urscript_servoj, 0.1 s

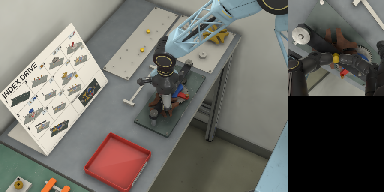R joints 9 26 12 120 -15 34 65, 621 1 62, 3 -5 -100, 63 -77 6, 11, tips 0 -18 157, 30 100 174, 0 16 159, -30 100 174. Torso joints 496. Base. Camera 154 940 1371, 32 -54 -78, -86 -51 0
servoj([0.1501, 0.4540, 0.2117, 2.0913, -0.2663, 0.5906, 1.1416])
rq_move(237)
set_thumb([0.000, -0.018, 0.157])
set_index([0.030, 0.100, 0.174])
set_middle([0.000, 0.016, 0.159])
set_ring([-0.030, 0.100, 0.174])
set_torso([0.496])
set_base([0.000, 0.000, 0.0000])

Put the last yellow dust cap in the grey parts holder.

servoj([0.1516, 0.4466, 0.2116, 2.0929, -0.2657, 0.5938, 1.1392])
rq_move(255)
set_thumb([0.000, -0.002, 0.147])
set_index([0.030, 0.096, 0.176])
set_middle([0.000, -0.009, 0.143])
set_ring([-0.030, 0.097, 0.175])
